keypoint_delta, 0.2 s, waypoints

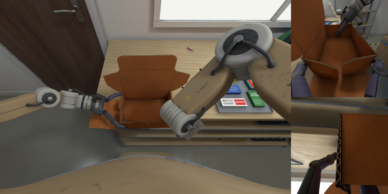R 124 549 275, -1 77 63, -100 0 -2, 4, tips 0 -10 145, 0 11 144. L -94 531 258, 93 38 0, 0 0 -100, 126, tips 0 86 139, 0 -83 139. Base. Head 0 58. Camera 1399, 0 85 52, 100 0 0

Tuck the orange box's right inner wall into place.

R500511501496498502505498503t500503499i500497500 L499500500500500499502500499t500494503i500511505 B500500500
